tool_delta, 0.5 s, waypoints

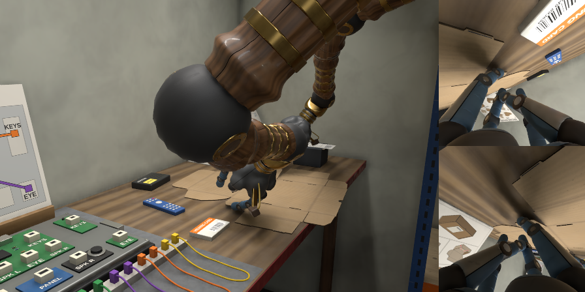R 202 347 1345, -62 78 -7, -24 -27 -93, 0, tips 0 29 159, 30 0 189, -1 38 190, -32 4 190. L 30 346 969, -42 63 65, -69 25 -68, 0, tips 0 -25 163, 39 0 189, -1 -35 190, -32 -4 189. Base. Camera 401, 0 22 98, 100 -1 0

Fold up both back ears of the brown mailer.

R490520491499500501500t500502499i506522500m500498500 L486481494501499498500t500499499i498480499m500502499r500500500 B500500500
